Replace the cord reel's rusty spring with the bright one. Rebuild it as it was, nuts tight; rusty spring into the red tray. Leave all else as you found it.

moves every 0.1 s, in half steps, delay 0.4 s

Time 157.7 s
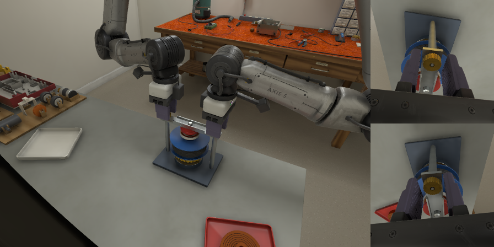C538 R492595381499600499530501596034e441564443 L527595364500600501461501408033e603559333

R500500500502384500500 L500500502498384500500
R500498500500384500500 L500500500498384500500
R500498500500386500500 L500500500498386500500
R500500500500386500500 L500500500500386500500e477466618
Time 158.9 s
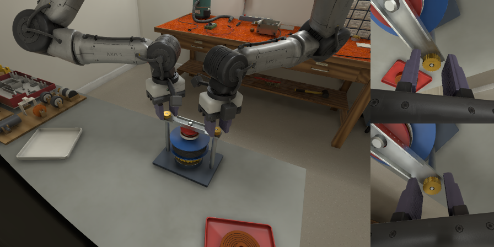C538 R493595381500600500417500444034e412545397 L527595364500600500588500547033e598544404

hold
hold
hold
hold
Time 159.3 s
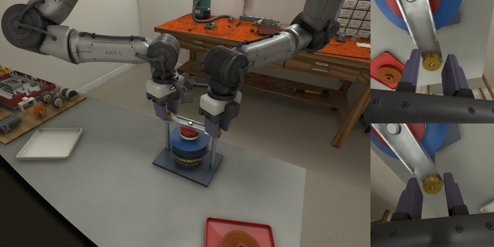C538 R493595381500600500429500429034e412541391 L527595364500600500578500563033e594541411

hold
R500500500500506500500 L500500500502508500500
R500500500500540500500 L500500500502540500500
R500500500500576500500 L500500500500578500500
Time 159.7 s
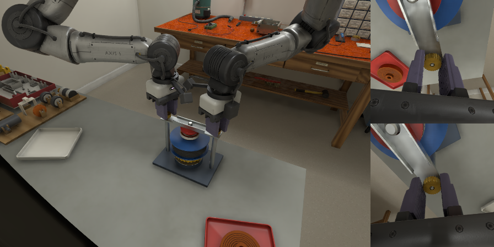C538 R493595381500600500429500430024e412541391 L527595364500600499578500563024e594541411

R500500500500602500500 L500500500500602500500e556546397
R500500500502612500500 L500500500500612500500
R500500500500616500500e529546588 L500500500500616500500
R500500500500616500500 L500500500500616500500
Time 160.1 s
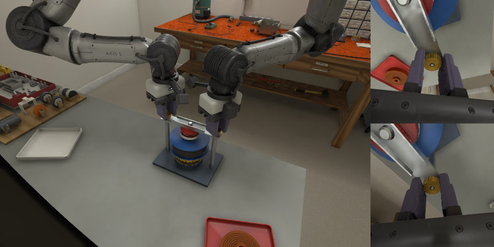C538 R493595381500600500417500444024e412543394 L527595364500600500588500547023e596542408

R500500500500616500500 L500500500500616500500
R500500500500616500500 L500500500500616500500e509526375
R500500500500616500500 L500500500500614500500
R500500500498616500500 L500500500500614500500
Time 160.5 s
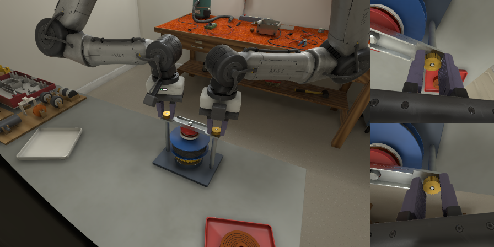C538 R493595382500600500402500521024e416552410 L527595364500600500595500469023e606551386

R500500500498614500500 L500500500500616500500
R500500500500614500500 L500500500500616500500
R500500500500616500500 L500500500500616500500
R500500500500616500500 L500500500500614500500
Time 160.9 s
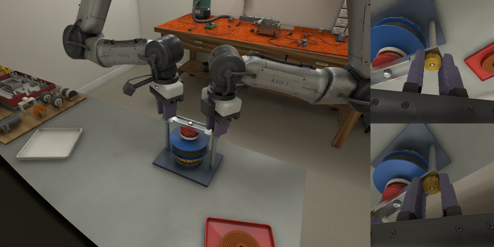C538 R493595381500600500450500587024e425559426 L527595364500600500541500409023e609557360

R500500500500616500500 L500500500500614500500
R500500500500614500500 L500500500500616500500
R500500500500614500500 L500500500500616500500
R500500500500616500500 L500500500500616500500
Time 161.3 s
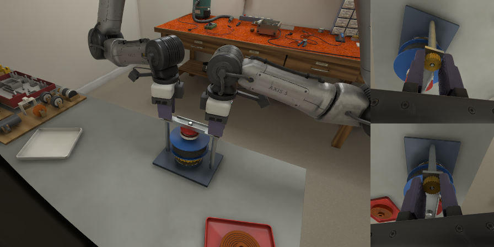C538 R493595381500600500531500595024e437563440 L527595364500600500460500409023e605559339

R500500500500616500500 L500500500500614500500
R500500500500614500500 L500500500500614500500
R500500500500614500500 L500500500500616500500
R500500500500616500500 L500500500500616500500
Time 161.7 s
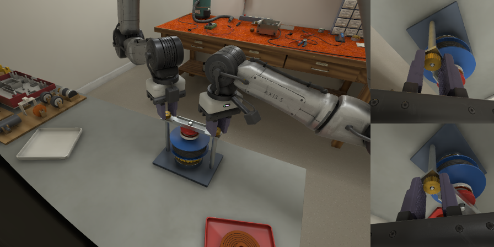C538 R493595381500600500591500542023e454565451 L527595364500600500405500468023e597558321

R500500500500618500500 L500500500500616500500
R500500500500616500500 L500500502500618500500
R500500500500610502500 L500500500500612500500
R500500500500598502500 L498500500500600500500
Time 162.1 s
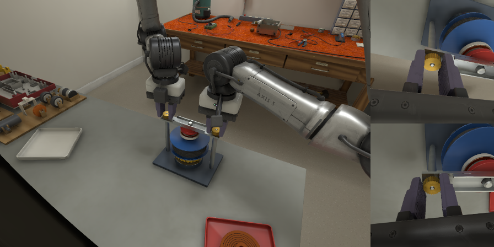C538 R493595381500600501592500461024e475564460 L527595364500600500412500548023e586556307

R500500500500564500500 L498500500500562500500
L498500500500524500500
hold
hold
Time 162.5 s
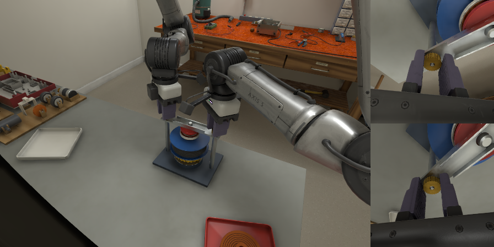C538 R493595381500600501537501407024e500558462 L528596364500600500473500596024e572552296

R500500500500500502527 L498500500500502500527
hold
R500500500500500500500
hold
hold
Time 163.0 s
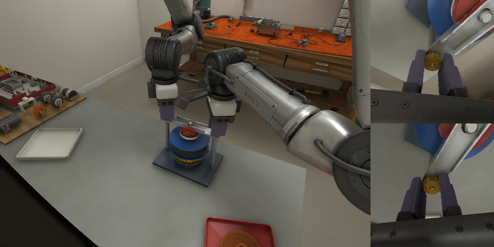C538 R493595381500600501518501402023e508555461 L528596364500600500491500600023e567550292

hold
hold
hold
R500494500500498500500 L500494500500498500500
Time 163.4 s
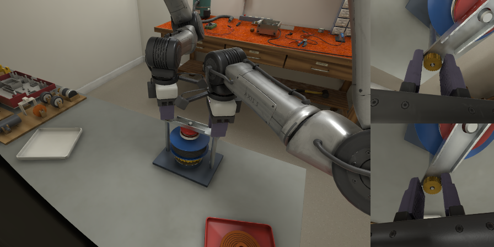C538 R492596381500600501518501402032e508555461 L528596364501600500492500600032e567550292

R500486500500496500500 L500484500500494500500
R490474497500490500520 L497474490500490500520
R475464492500484500500 L492466477500484500500
R453466484500480500500 L482466453500480500500
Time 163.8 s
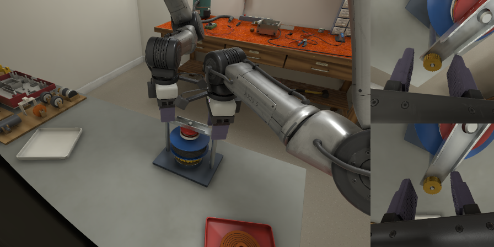C538 R493595381500600501518501402050e508555461 L527596364500600500492500600050e567550292

R432476479500476500500e437538467 L477476432500474500500
R422486474500474500500 L474488420500474500500
R424492476500474500500 L476492424500474500500
R441496482500480500500 L482494441500480500500
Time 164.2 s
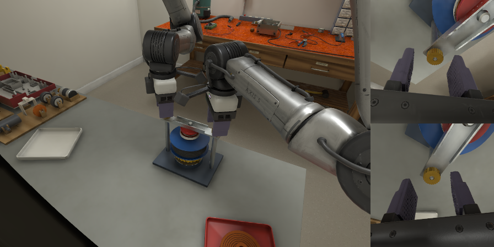C538 R490591381500600501525501403050e506557460 L527591362500600500486500599050e568549291

R459496489500486500500 L487496461500486500500
R477498494 L492498479
R492500497500498500500 L497500490498498500500
hold
